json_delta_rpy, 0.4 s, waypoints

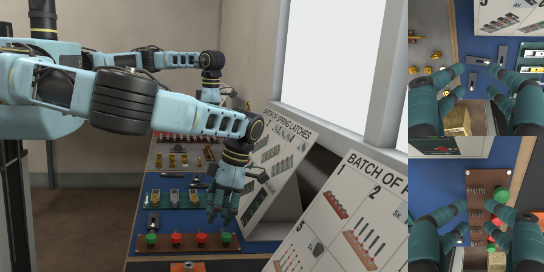R 488 -203 62, -21 0 -98, 0 -100 0, 21, tips 19 -19 131, 19 19 132, -19 19 132, -19 -19 132. L 507 196 190, 0 0 -100, 0 -100 0, 30, tips 18 23 131, 19 -23 131, -19 -23 131, -19 23 131. Base. Camera 371 -888 419, 11 97 -24, 99 -10 4

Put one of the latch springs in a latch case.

{"right": {"position": {"x": 0.6, "y": 1.7, "z": -29.5}, "rotation": {"roll": -0.6, "pitch": -0.4, "yaw": 0.0}, "grip": 0.18, "thumb": {"thumb_x": 0.0, "thumb_y": 0.2, "thumb_z": 0.0}, "index": {"index_x": 0.0, "index_y": -0.1, "index_z": 0.1}, "ring": {"ring_x": 0.0, "ring_y": 0.1, "ring_z": 0.0}}, "left": {"position": {"x": -0.1, "y": 0.0, "z": 0.0}, "thumb": {"thumb_x": 0.0, "thumb_y": 0.1, "thumb_z": 0.0}, "index": {"index_x": 0.0, "index_y": -0.5, "index_z": -0.5}, "middle": {"middle_x": 0.0, "middle_y": -0.3, "middle_z": 0.1}, "ring": {"ring_x": 0.0, "ring_y": -0.1, "ring_z": 0.1}}, "base": {"forward": -0.1, "left": 0.0, "turn_left": 0.0}}
